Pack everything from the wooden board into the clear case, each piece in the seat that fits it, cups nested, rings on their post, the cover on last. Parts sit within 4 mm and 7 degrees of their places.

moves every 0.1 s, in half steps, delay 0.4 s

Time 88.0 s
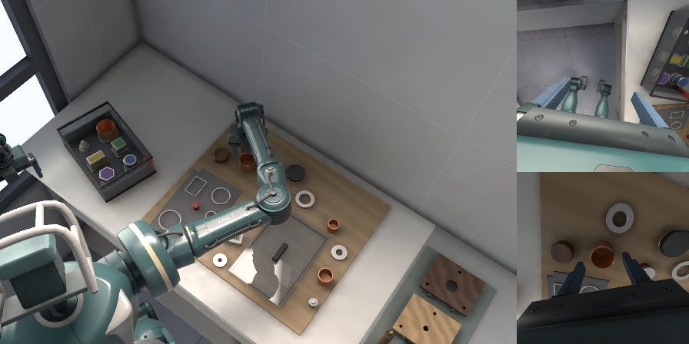C560 R504881490500600500600500491067e522818416 L354843440500600500582500558110e315797377

R499508498
R499518498
R499522498
R500520500
R500512500
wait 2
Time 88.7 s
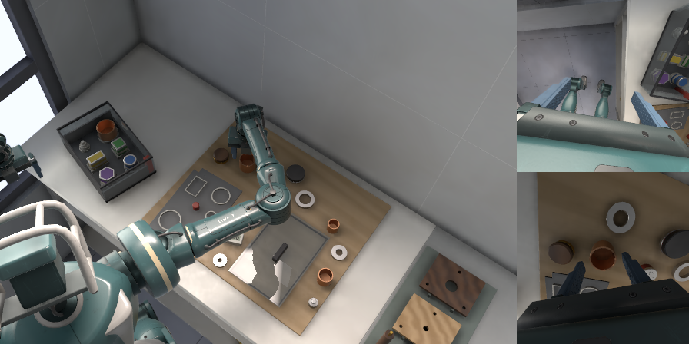C560 R503882489501600500600500491067e522818416 L354843440500600500582500558110e315797377

R500500500500500500481
hold
hold
hold
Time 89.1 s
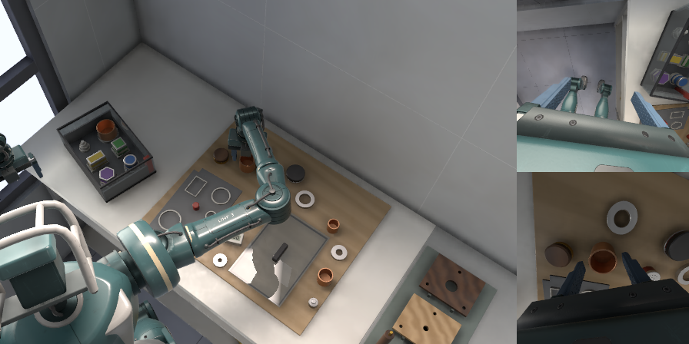C560 R503885489500600500600500491067e522818416 L354843440500600500582500558110e315797377

hold
hold
R500482500
R496462501
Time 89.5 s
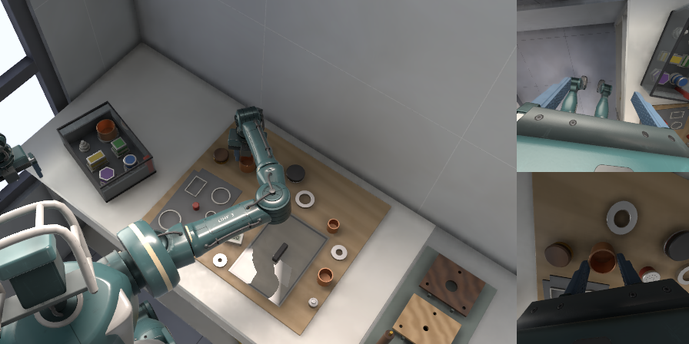C560 R503885489500600500600500491050e522818416 L354843440500600500582500558110e315797377

R479440507
R456428513
R428440518
R408460522
R399474526
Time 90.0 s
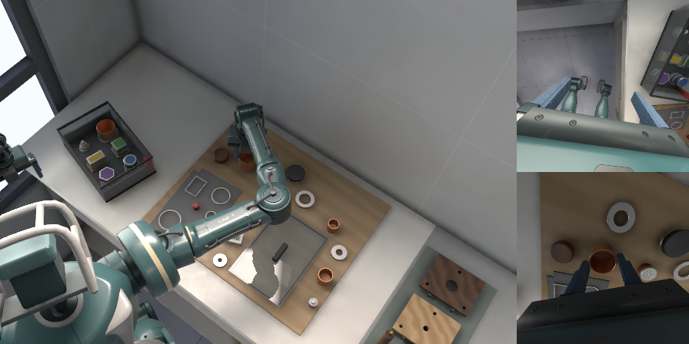C560 R503880490501600500600500491050e522818416 L354843440500600500582500558110e315797377

R395482527
R393484528
R395484527
R393486528e443504563
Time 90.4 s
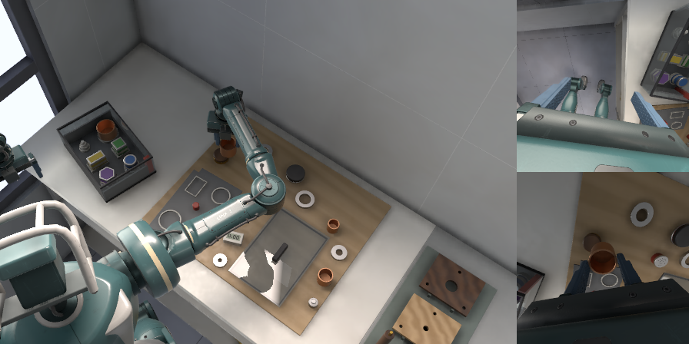C560 R486868494501600501600499491050e518819423 L354843440500600500582500558110e315797377

R396486529e438500559
R395484527e431498557 Le500498500
R397486526e427500554
R393484528e419498553
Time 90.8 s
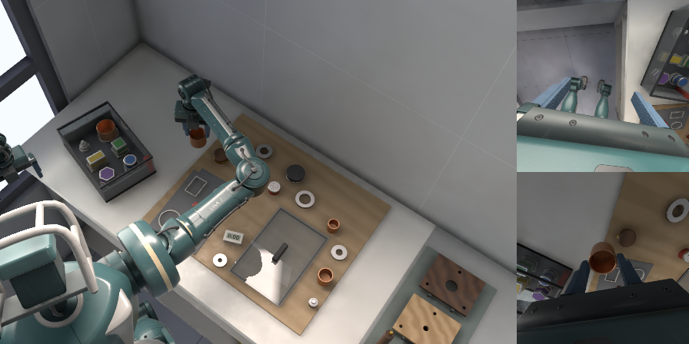C560 R463864499501600501600499491050e508821436 L354843440500600500582500558110e315797377

R393484528e410494547
R395484527e410490539
R395486527501500502500e404488534
R395486527
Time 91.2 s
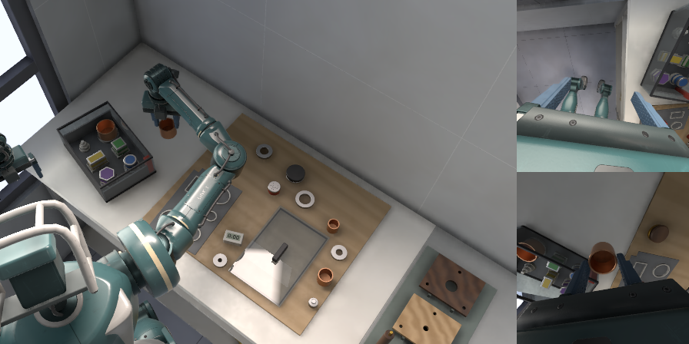C560 R440861505501600501600499491050e493821449 L354843440500600500582500558110e315797377

R395486527
R395498527500500500500
R401516525
R429550520
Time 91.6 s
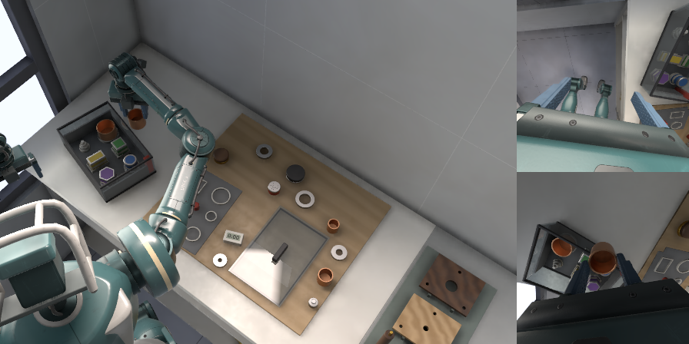C560 R417857510501600501600500490050e473819458 L354843440500600500582500558110e314796377

R454574513
R481570506
R494550502
R500524500
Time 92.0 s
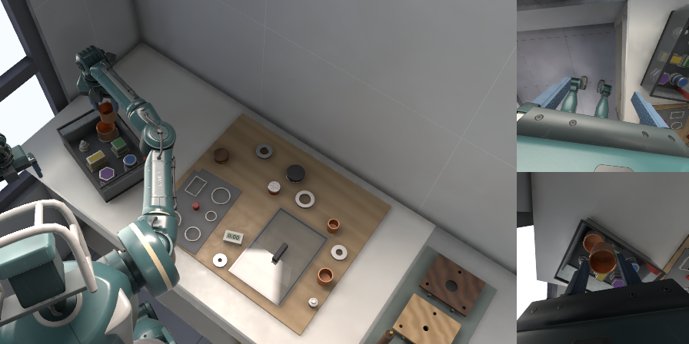C560 R395859516501600500600499490050e447817461 L354843440500600500582500558110e314797377

hold
hold
hold
hold
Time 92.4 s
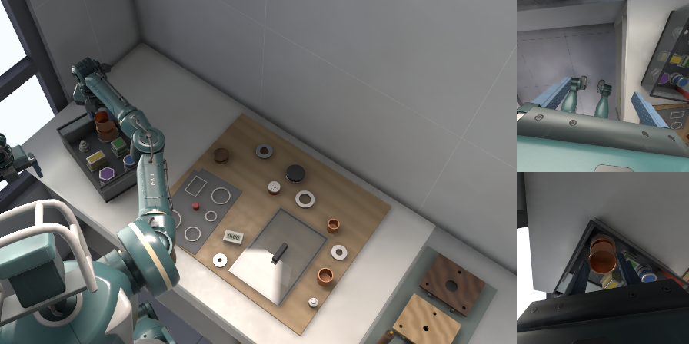C560 R390871517500600500600500490050e440823460 L354843440500600500582500558110e314797377

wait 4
R501502502
R501504502
R500506500
R500508500
R500510500
R500510500
